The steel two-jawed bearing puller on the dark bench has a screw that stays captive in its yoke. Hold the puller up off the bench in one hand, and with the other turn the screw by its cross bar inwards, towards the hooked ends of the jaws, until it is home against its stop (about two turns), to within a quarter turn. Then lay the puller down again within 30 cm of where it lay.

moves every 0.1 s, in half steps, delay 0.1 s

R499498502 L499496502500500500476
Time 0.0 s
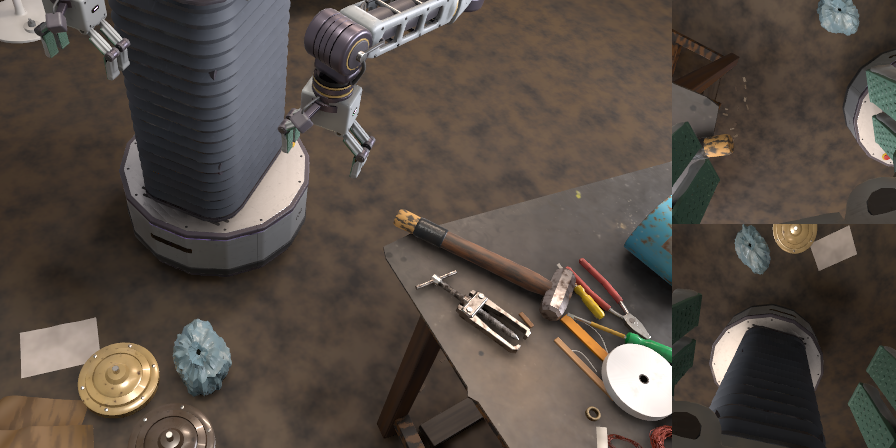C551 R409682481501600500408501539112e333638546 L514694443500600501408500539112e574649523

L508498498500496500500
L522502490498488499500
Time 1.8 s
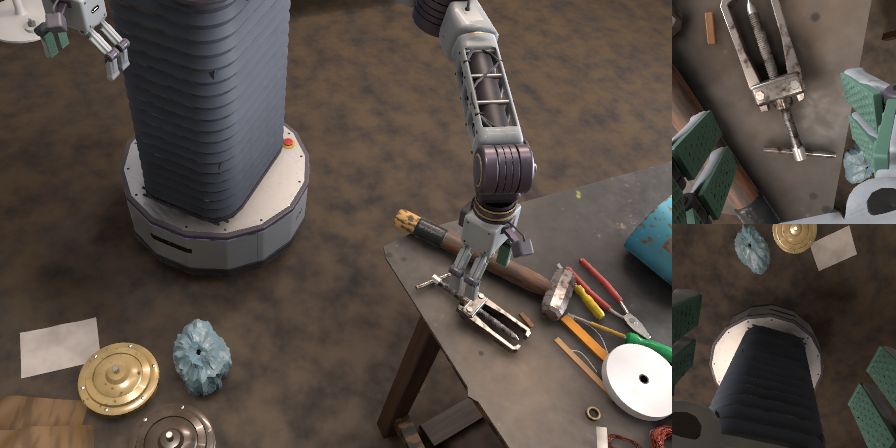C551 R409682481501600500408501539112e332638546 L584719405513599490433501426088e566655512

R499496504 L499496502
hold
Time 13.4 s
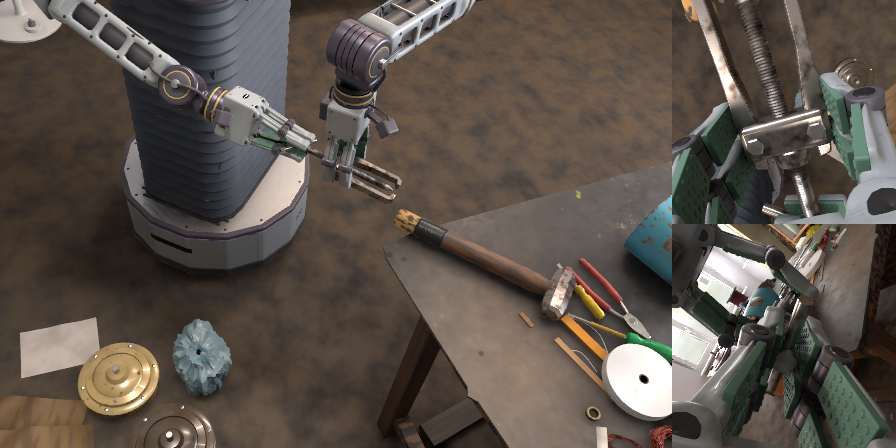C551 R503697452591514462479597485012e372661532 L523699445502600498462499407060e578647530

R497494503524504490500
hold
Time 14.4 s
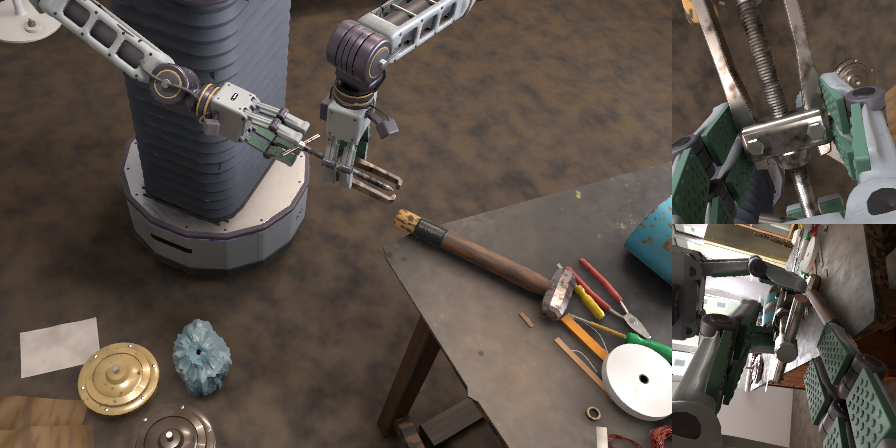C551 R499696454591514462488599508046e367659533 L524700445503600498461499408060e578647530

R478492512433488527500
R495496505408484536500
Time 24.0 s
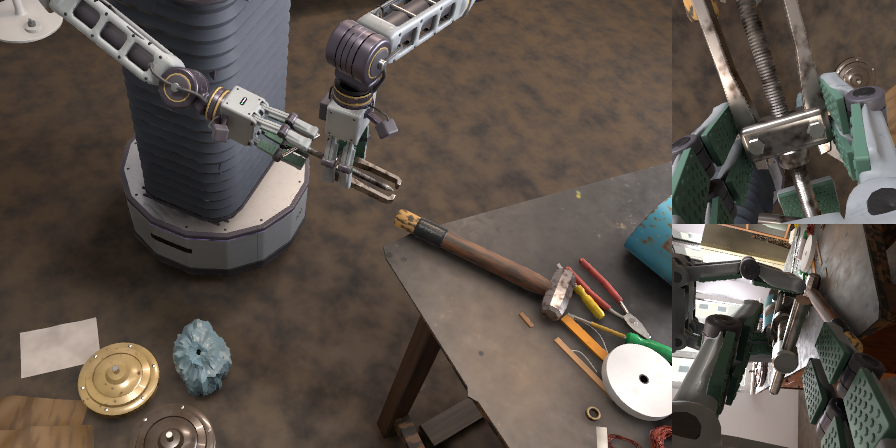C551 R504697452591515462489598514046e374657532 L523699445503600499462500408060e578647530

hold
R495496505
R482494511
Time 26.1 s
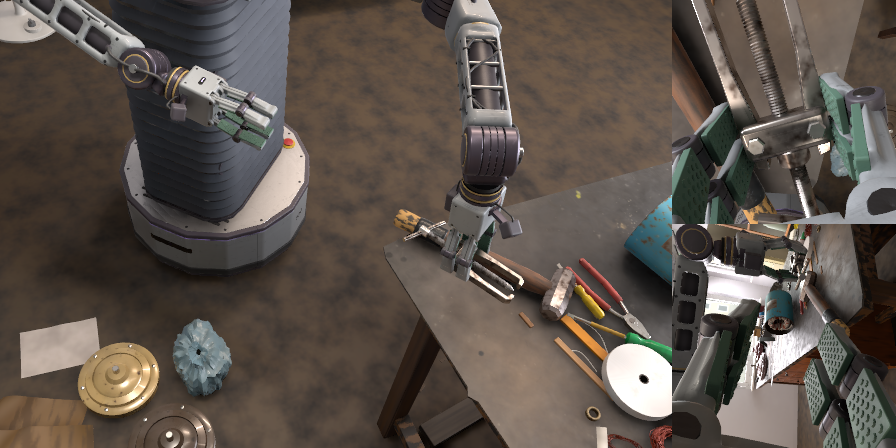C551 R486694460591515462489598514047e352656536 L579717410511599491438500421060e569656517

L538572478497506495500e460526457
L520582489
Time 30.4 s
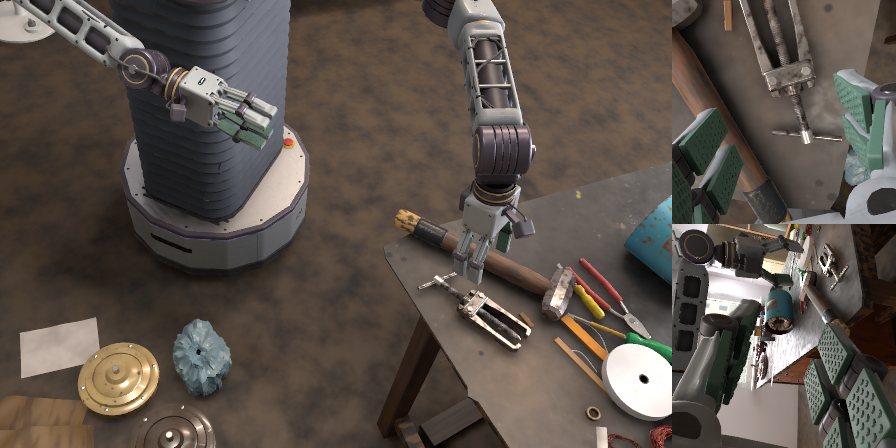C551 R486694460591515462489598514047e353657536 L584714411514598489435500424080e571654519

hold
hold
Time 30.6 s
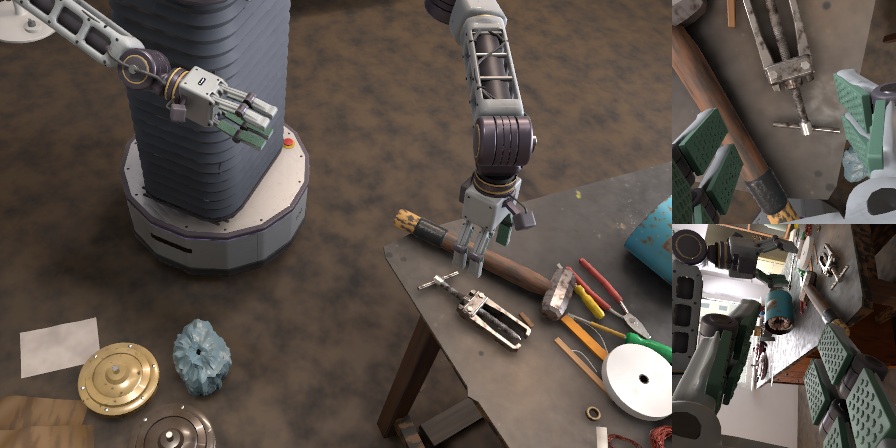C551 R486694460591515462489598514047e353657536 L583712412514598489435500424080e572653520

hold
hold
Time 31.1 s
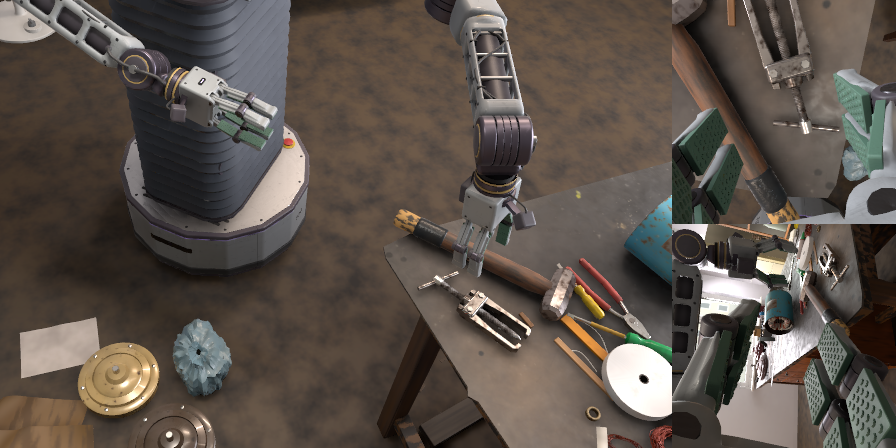C551 R486694460591515462489598514047e353657536 L583712412513599489435500424080e572654520

hold
hold
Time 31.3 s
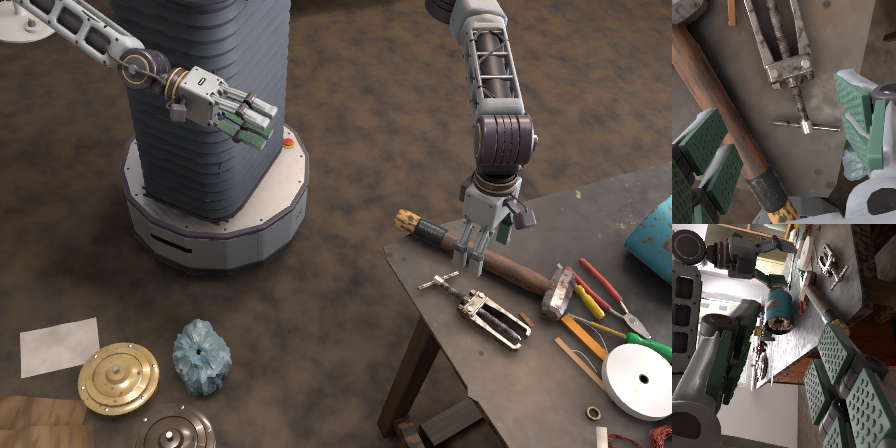C551 R486694460591515462489598514047e353657536 L583711412513599489435500424080e572653520

hold
hold
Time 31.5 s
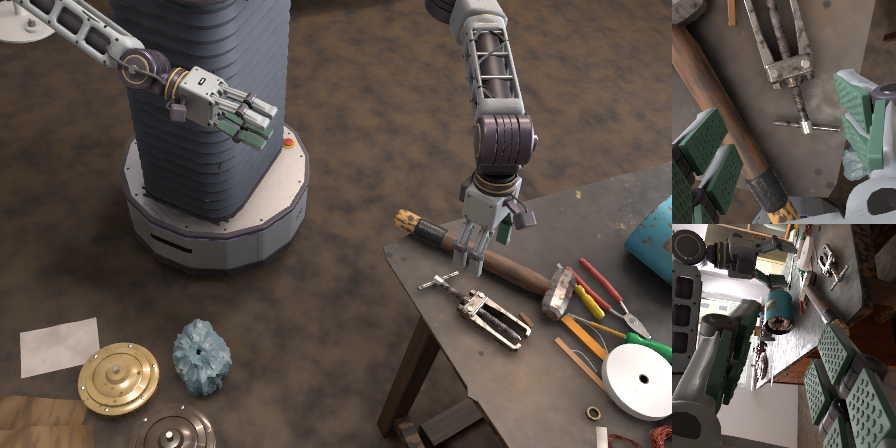C551 R486694460591515462489598514047e353657536 L583712412513599489435500424080e572653520

hold
hold
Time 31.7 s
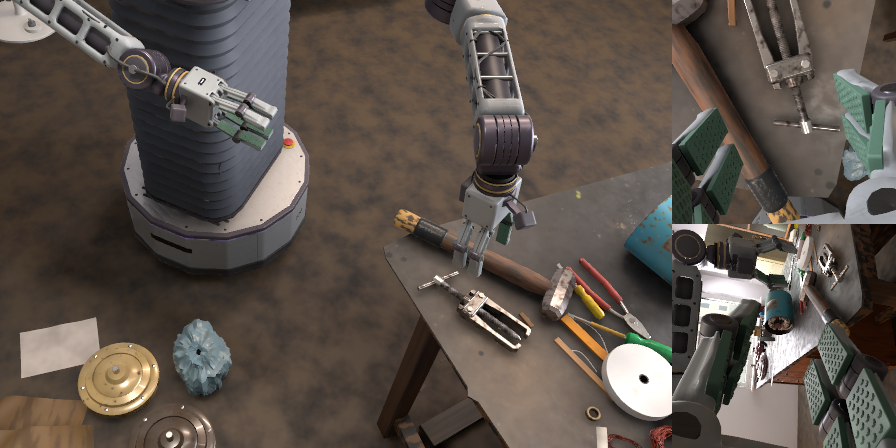C551 R486694460591515462489598514047e353657536 L583712412513599489435500424080e572653520

hold
hold
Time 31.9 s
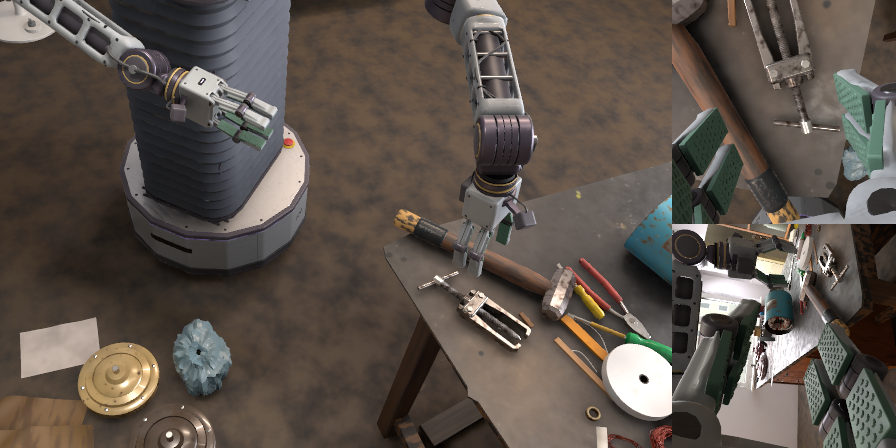C551 R486694460591515462489598514047e353657536 L583712412513599489435500424080e572653520

done
